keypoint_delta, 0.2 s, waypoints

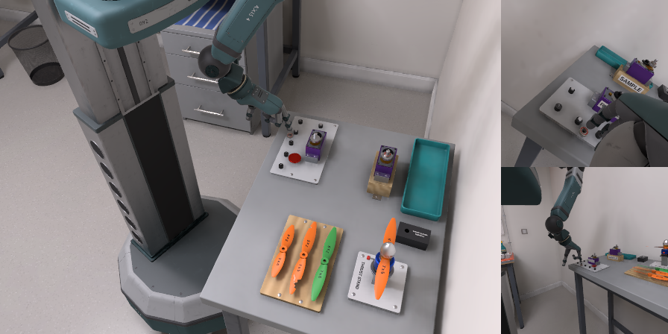R -2 802 868, 3 98 20, 93 5 -37, 68, tips 15 -9 124, 15 102 124, 7 44 74. Base. Camera 844, -5 75 66, 100 6 0

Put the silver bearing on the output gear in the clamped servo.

R508497494528503494486498507t500515498i500484495m500500500 B500500500
